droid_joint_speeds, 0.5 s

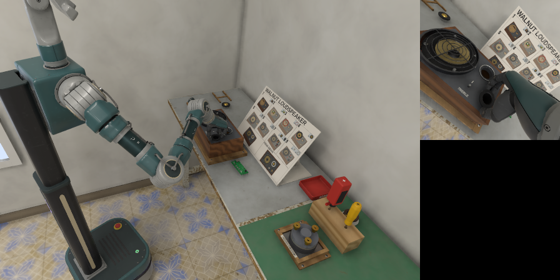R joints 25 44 -26 106 27 -79 42, 563 -262 115, -1 1 -100, 98 -22 -1, 43, tips 15 15 125, 24 73 126, 7 73 126, -10 42 57, -22 41 53. Torso joints 771. Base. Camera -180 -970 898, 55 56 -62, 73 -68 3

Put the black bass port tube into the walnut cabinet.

[0.00, 0.00, 0.00, 0.00, 0.00, 0.00, 0.00, 0.36, 0.000, -0.010, 0.000, -0.002, 0.024, 0.000, 0.000, 0.027, 0.000, 0.001, -0.004, 0.011, -0.001, -0.001, 0.006, 0.000, 0.000, 0.000, 0.000]
